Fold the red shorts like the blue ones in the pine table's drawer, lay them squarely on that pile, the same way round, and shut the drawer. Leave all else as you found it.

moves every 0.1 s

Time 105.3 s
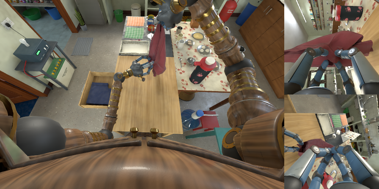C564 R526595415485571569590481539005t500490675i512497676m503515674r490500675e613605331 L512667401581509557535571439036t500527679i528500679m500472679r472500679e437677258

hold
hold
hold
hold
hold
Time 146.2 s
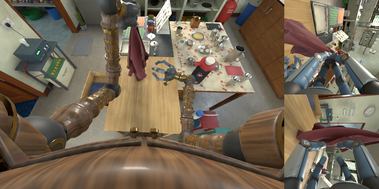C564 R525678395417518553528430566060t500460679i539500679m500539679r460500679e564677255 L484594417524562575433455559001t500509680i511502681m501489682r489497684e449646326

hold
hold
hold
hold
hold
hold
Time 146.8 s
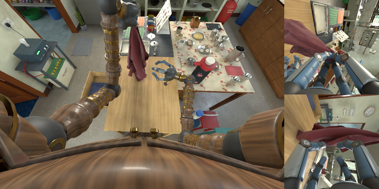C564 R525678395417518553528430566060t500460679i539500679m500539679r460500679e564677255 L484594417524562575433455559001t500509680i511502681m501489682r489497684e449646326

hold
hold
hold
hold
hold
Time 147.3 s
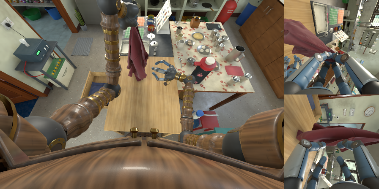C564 R525678395417518553528430566060t500460679i539500679m500539679r460500679e564677255 L484594417524562575433455559001t500509680i511502681m501489682r489497684e449646326

hold
hold
L499499497501502501500
L499499497502505502500
L498498497502507502500
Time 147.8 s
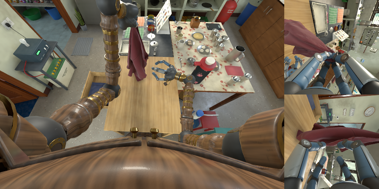C564 R525678395417518553528430566060t500460679i539500679m500539679r460500679e564677255 L484594417526561575435453560001t500509680i511502681m501489682r489497684e448646326

L498497497502507502500
L498498497502508503500
L499498496503509503500
L498498496503510503500
L498498496502510504500
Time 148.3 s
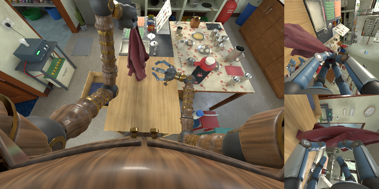C564 R525678395417518553528430566060t500460679i539500679m500539679r460500679e564677255 L484594416534560573448448568001t500509680i511502681m501489682r490497684e445647325

L498498496502511504500
L498498496503511503500
L497498496503511503500
L498498496503512504500
L498498496503512504500
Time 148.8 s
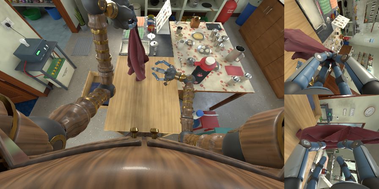C564 R525678395417518553528430566060t500460679i539500679m500539679r460500679e564677255 L484594414544560567468441574001t500510680i511502681m501489682r490497684e440646326

L498498496503511504500e481497504
L499498496503511504500e474496505
L498498496502511503500e474495504
L498498496502511503500e475494504
L498498497503511503500e476494503
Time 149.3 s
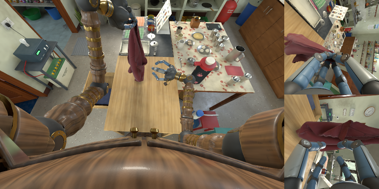C564 R525678395417518553528430566060t500460679i539500679m500539679r460500679e564677255 L483593412553560560488436576001t500510680i511502681m501489682r490496684e428644328

L499498497502510503500e476494503
L499498497502510503500e477493503
L499498496502509502500e480494503
L499498496502508502500e484495502
L499498497502507502500e487494502
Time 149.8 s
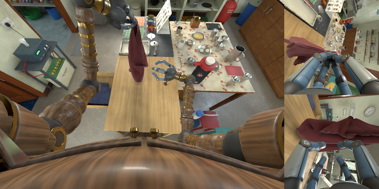C564 R525678395417518553528430566060t500460679i539500679m500539679r460500679e565677255 L483593411559561553504432574001t500510680i511502681m501489682r490496684e417641330

L499498498501506502500
Le493497501
hold
hold
hold
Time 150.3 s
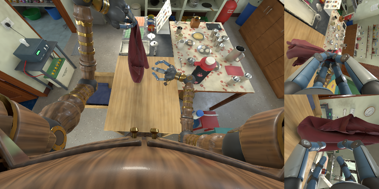C564 R525678395417518553528430566060t500460679i539500679m500539679r460500679e565677255 L483593411561562550509432573001t500510680i511502681m501489682r490496684e415639330

hold
L500499498
L501499497
hold
hold
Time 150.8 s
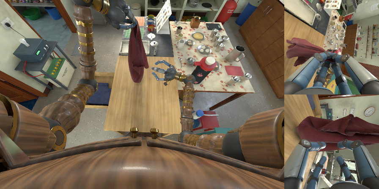C564 R525678395417518553528430566060t500460679i539500679m500539679r460500679e565677255 L483593411561562550509432573001t500510680i511502681m501489682r490496684e415639330

hold
hold
hold
hold
hold
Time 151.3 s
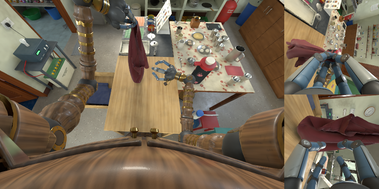C564 R525678395417518553528430566060t500460679i539500679m500539679r460500679e565677255 L483593411561562550509432573001t500510680i511502681m501489682r490496684e415639330

hold
hold
hold
hold
hold
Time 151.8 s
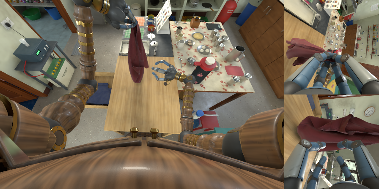C564 R525678395417518553528430566060t500460679i539500679m500539679r460500679e565677255 L483593411561562550509432573001t500510680i511502681m501489682r490496684e415639330

hold
hold
hold
hold
hold
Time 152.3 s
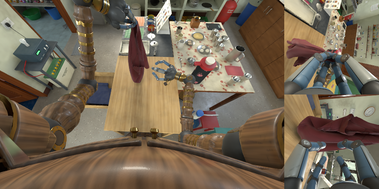C564 R525678395417518553528430566060t500460679i539500679m500539679r460500679e565677255 L483593411561562550509432573001t500510680i511502681m501489682r490496684e415639330

hold
hold
hold
hold
hold
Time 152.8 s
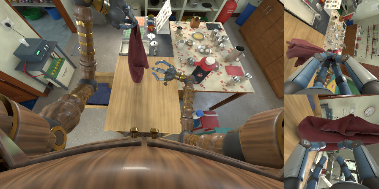C564 R525678395417518553528430566060t500460679i539500679m500539679r460500679e565677255 L483593411561562550509432573001t500510680i511502681m501489682r490496684e415639330

hold
hold
hold
hold
hold
hold
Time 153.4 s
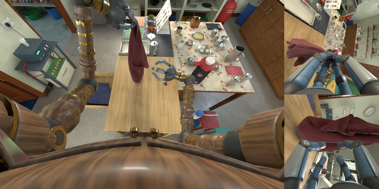C564 R525678395417518553528430566060t500460679i539500679m500539679r460500679e565677255 L483593411561562550509432573001t500510680i511502681m501489682r490496684e415639330

hold
hold
hold
hold
hold
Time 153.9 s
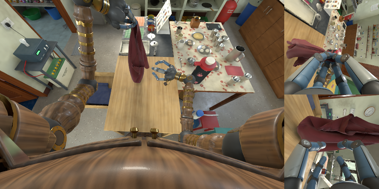C564 R525678395417518553528430566060t500460679i539500679m500539679r460500679e565677255 L483593411561562550509432573001t500510680i511502681m501489682r490496684e415639330

hold
hold
hold
hold
hold
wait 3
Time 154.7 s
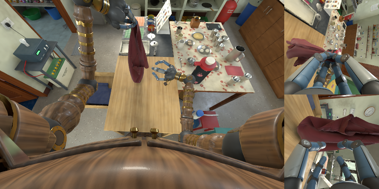C564 R525678395417518553528430566060t500460679i539500679m500539679r460500679e565677255 L483593411561562550509432573001t500510680i511502681m501489682r490496684e415639330

hold
hold
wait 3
R497489489498502498500t500506500i494500500m500495500r506500500
R493480480496505496500t500511500m500489500r511500500
R491476478495506495500t500506500i494500500m500495500r506500500
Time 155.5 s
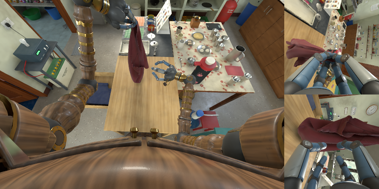C564 R524674391420522555528431567050t500466679i536500679m500535679r465500679e555678252 L483593411561562550509432573001t500510680i511502681m501489682r490496684e414639330

R490477479495505494500t500506500i494500500m500494500r506500500
R491479482495505494500t500503499i496500499m500496499r504500499
R491481484495505495500t500509496i488500494m500487494r513500494e478498494
R491483486495505495500t500501500i498500500m500498500r501500500e482498496
R490485488495505495500e488498496
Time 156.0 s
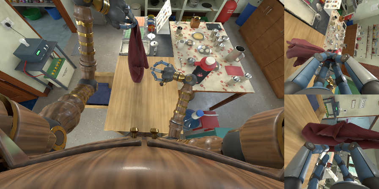C564 R519664383429535561528435571029t500475677i525500676m500524676r476500676e539677247 L483593411561562550509432573001t500510680i511502681m501489682r490496684e415639330

R489488490495505495500m500505503e493499497
R488491491495505495500
R488495494495505496500t500499500
R488497496496505497500
R488498497497504497500 L501498499
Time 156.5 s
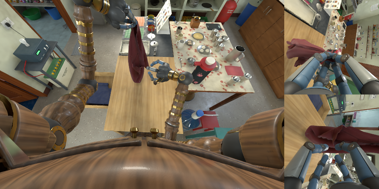C564 R513661379438546563530440574038t500471679i529500679m500528679r471500679e534676245 L483593411561562550509432573001t500510680i511502681m501489682r490496684e415639331

R488498499498504498500
R487499501498504498500
R486499502497504498500
R486499504497504498500e510502508
R486499506498504498500
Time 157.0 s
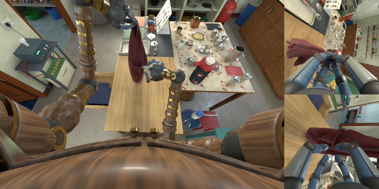C564 R506660381444552565533442575038t500471679i529500679m500529679r471500679e535676245 L484593411561562550509432573001t500510680i511502681m501489682r490496684e415639331

R489498507498504499500
R491498506498503499500
R492499505499502499500e549503518
R494500503499502500500e549501517
Re529500511
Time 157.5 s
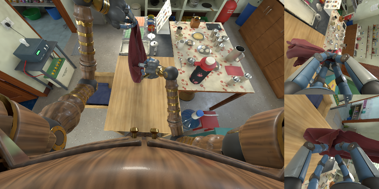C564 R500660385450556566536444575038t500471679i529500679m500529679r471500679e553677253 L483593411561562550509432573001t500510680i511502681m501489682r490496684e415639330

hold
R500499498501499500500
hold
hold
hold
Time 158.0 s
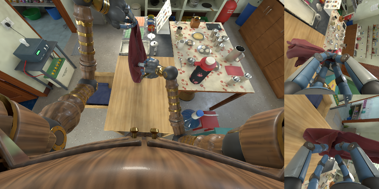C564 R500660385450556566536444575038t500471679i529500679m500529679r471500679e556677254 L484593411561562550509432573001t500510680i511502681m501489682r490496684e415639331

hold
R503501497
hold
R501500497
hold
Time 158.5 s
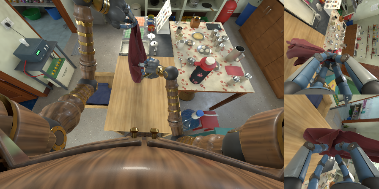C564 R500660385450556566536444575038t500471679i529500679m500529679r471500679e553677252 L484593411561562550509432573001t500510680i511502681m501489682r490496684e415639331

hold
hold
hold
hold
hold
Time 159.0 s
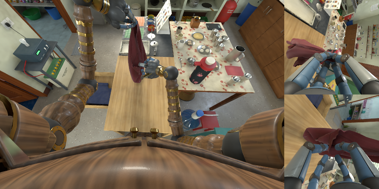C564 R500660385450556566536444575038t500471679i529500679m500529679r471500679e553677252 L483593411561562550509432573001t500510680i511502681m501489682r490496684e415639331

hold
hold
hold
hold
hold
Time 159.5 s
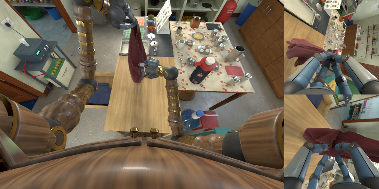C564 R500660385450556566536444575038t500471679i529500679m500529679r471500679e553677252 L483593411561562550509432573001t500510680i511502681m501489682r490496684e415639331

hold
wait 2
R498503500i499500500m500499500r501500500
R495507503t500504498i493500497m500493497r507500497e526499509
R495508504t500502500i498500500m500498500r502500500
R496507504t500505498i493500497m500494497r507500497
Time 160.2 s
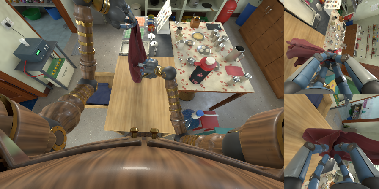C564 R498663387450556566536444575031t500474678i525500678m500525677r475500678e559677255 L483593411561562550509432573001t500510680i511502681m501489682r490496684e415639331

R496506504t500509496i487500494m500487494r513500494
R496506504t500499501i502500501m500502501r498500501
R496506503
R496507503
R497506503
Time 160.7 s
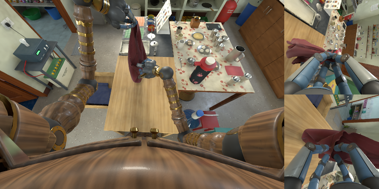C564 R496667390450556566536444575032t500474679i525500678m500525678r475500678e564677258 L483593411561562550509432573001t500510680i511502681m501489682r490496684e415639330

R497506503
R498506503
R498505502
R499503500
hold
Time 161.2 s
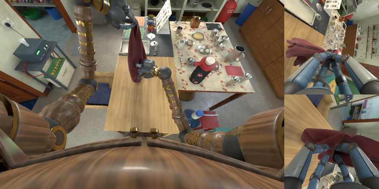C564 R494670392450556566536444575033t500474679i526500679m500526678r474500679e566676259 L483593411561562550509432573001t500510680i511502681m501489682r490496684e415639330

R501500498
hold
hold
hold
hold
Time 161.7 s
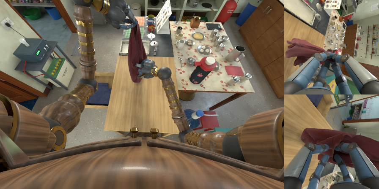C564 R494670392450556566536444575033t500474679i526500679m500526678r474500679e566676259 L483593411561562550509432573001t500510680i511502681m501489682r490496684e415639330

R500499498
hold
hold
hold
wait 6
R500501499t500502500i498500500m500499500r502500500
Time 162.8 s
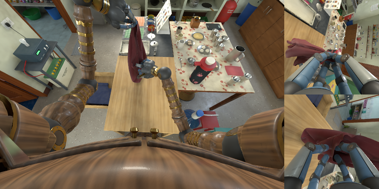C564 R494670392450556566536444575033t500474679i526500679m500526678r474500679e566676259 L483593411561562550509432573001t500510680i511502681m501489682r490496684e415639330

R500503499t500502499i497500499m500498499r503500499
Rt500508496i488500495m500488495r512500495
Rt500504500i496500500m500496500r504500500
hold
Rt500500502i500500503m500501503r500500503
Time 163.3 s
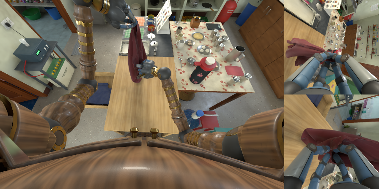C564 R494671393450556566536444575021t500479677i519500677m500520677r481500677e566676259 L483593411561562550509432573001t500510680i511502681m501489682r490496684e415639330

Rt500503501i497500501m500498501r503500501
Rt500504500i495500500m500496500r505500500
Rt500505500i494500500m500495500r506500500
Rt500505500i495500500m500495500r505500500
Rt500505500i494500500m500495500r506500500
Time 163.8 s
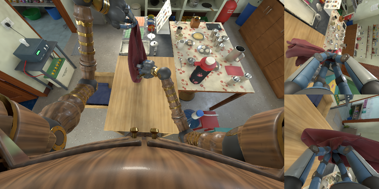C564 R494671393450556566536444575013t500484679i515500679m500517679r485500679e566676259 L483593411561562550509432573001t500510680i511502681m501489682r490496684e415639330

Rt500505500i494500500m500495500r506500500
Rt500506499i493500499m500494499r506500499
Rt500507499i491499499m499493499r508500500
Rt500508499i494499499m499492499r509500501
Rt500505498i496498497m499491498r510500498
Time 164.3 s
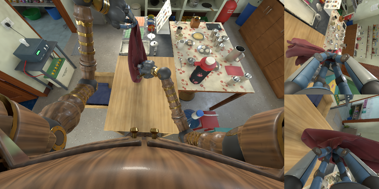C564 R494671393450556566536444575008t500487682i513502683m501515682r489499683e566676259 L483593411561562550509432573001t500510680i511502681m501489682r490496684e415639330

Rt500503497m499488499r510501497
Rt500505497i493497496m498487497r508501496
Rt500515493i479498490m498481488r520502489
Rt500523488i469499482m498470477r532502480
Rt500527484i463498475m498465471r539503474
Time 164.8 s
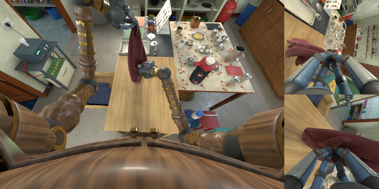C564 R494671393450556566536444575003t500490681i512503682m502512683r490499683e566676259 L483593411561562550509432573001t500510680i511502681m501489682r490496684e415639330

Rt500525484i463497475
Rm499463473
hold
hold
hold
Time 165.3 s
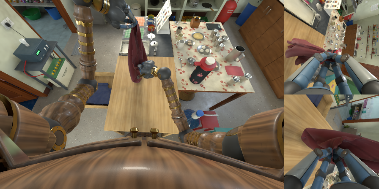C564 R494671393450556566536444575003t500491680i511504682m501513683r491501683e566676259 L483593411561562550509432573001t500510680i511502681m501489682r490496684e415639330

hold
hold
hold
hold
hold
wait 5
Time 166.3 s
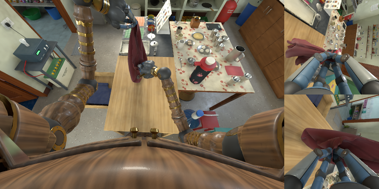C564 R494671393450556566536444575003t500491680i511504682m501513683r491501683e566676259 L483593411561562550509432573001t500510680i511502681m501489682r490496684e415639330

R504498499501499499500 L499498499e494498500
R507497500502498497500 L497497500500498500500e489496500
R509496501502498496500e520496512 L495496500500497499500e489496501
R509495501502498496500 L495496500500497499500e490496501
R510494501503497495500 L496497501499497500500e491495502
